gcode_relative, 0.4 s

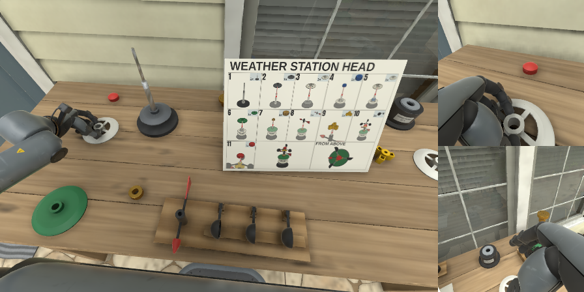R 397 -553 1123, 34 45 -82, 71 -70 -9, 96, tips 17 -13 122, 29 106 123, 6 107 125, -18 107 121. L 530 447 770, 29 -45 -84, -76 -64 8, 15, tips 18 -23 108, 26 -66 109, 6 -44 75, -13 -40 67. Base. Head 5 54. Camera 123 7 1291, 58 5 -81, 9 -100 0

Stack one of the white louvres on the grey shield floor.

T2 G91 G1 X0.0 Y0.0 Z0.0 A0.0 B0.0 C0.0 S0.0
T2 M100 (thumb) 0.6 -6.2 -1.7
T2 M100 (index) -0.9 5.6 -3.1
T2 M100 (middle) 0.0 0.0 -3.1
T2 M100 (ring) 0.0 0.0 -3.1
